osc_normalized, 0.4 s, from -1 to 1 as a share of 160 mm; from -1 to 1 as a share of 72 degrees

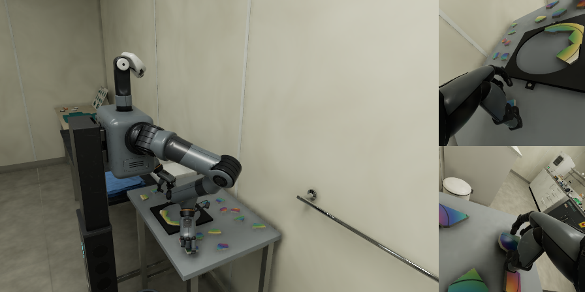R 218 -277 17, 0 0 -100, -47 -88 0, 21, tips 15 20 108, 26 71 110, 6 44 64, -13 41 57. L 304 183 35, -2 -3 -100, -79 62 0, 31, tips 17 -14 108, 27 -79 110, 6 -44 75, -13 -40 66. Base. Camera -241 -1179 854, 51 79 -34, 85 -53 4

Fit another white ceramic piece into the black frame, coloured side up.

[0.057, 0.404, 0.114, 0.002, -0.001, -0.033, 0.85, -0.003, -0.009, 0.008, 0.000, 0.007, 0.006, 0.000, 0.000, 0.000, -0.002, 0.012, -0.008, 0.086, 0.146, -0.083, 0.015, -0.017, -0.107, 0.35, 0.000, 0.000, 0.000, 0.000, 0.000, 0.000, 0.000, 0.000, 0.000, 0.000, 0.000, 0.000, 0.000, 0.000, 0.000]
